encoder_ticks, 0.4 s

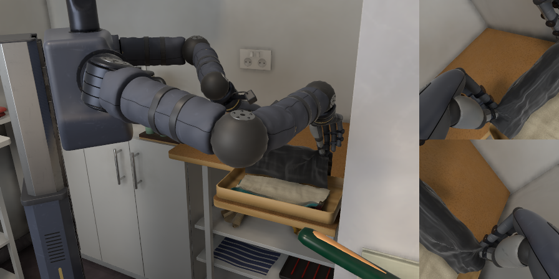R joints 72 62 -76 98 89 -45 -22, 595 -255 993, 20 1 -98, 62 77 14, 0, tips 16 40 126, 21 53 126, 4 54 126, -13 47 121, -28 49 109. L joints 88 -7 -98 97 49 -107 125, 470 -111 993, 16 -1 -99, -91 -39 -14, 0, tips 14 -40 125, 19 -52 126, 4 -53 127, -13 -47 122, -28 -49 110. Torso joints 723. Base. Camera -18 -1061 1421, 32 87 -37, 93 -35 -3
2871,2752,1188,3157,3058,1540,1798,0,16,40,126,21,53,126,4,54,126,-13,47,121,-28,49,109,3052,1970,935,3154,2603,828,3472,0,14,-40,125,19,-52,126,4,-53,127,-13,-47,122,-28,-49,110,723,0,0,2048

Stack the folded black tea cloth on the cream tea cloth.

2843,2807,1188,3199,3062,1562,1786,0,17,62,117,20,40,121,4,47,123,-13,47,121,-28,49,109,3019,1927,934,3141,2587,804,3497,0,16,-62,117,19,-38,120,4,-46,122,-13,-47,122,-28,-49,110,721,0,0,2048
